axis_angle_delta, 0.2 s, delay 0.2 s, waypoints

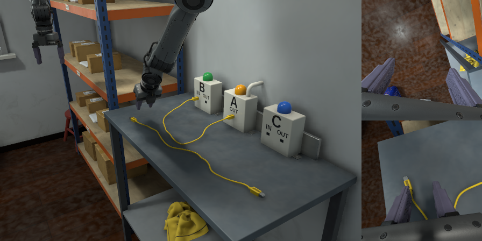R 392 -44 880, 24 58 -78, 92 -38 0, 40. L 269 430 1012, 0 0 -100, 65 -76 0, 94. Base. Camera -359 -939 1337, 67 62 -42, 67 -74 -3

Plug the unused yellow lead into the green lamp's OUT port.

right position: -2.6 1.8 -1.7; rotation: 0.00 0.03 1.00 10.9
left position: 0.0 0.0 0.0
base: 0.0 0.0 0.0
